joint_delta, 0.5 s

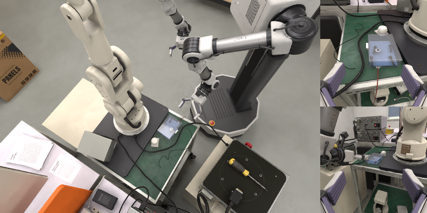R joints 76 7 103 104 -98 -26, 399 -87 162, 38 92 0, 92 -38 0, 96. L joints 73 -22 102 -127 -90 19, 444 236 72, 77 52 -36, 56 -83 0, 96. Torso joints 785. Camera 645 680 1174, -5 -43 -90, -97 23 -5

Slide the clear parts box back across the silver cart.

done
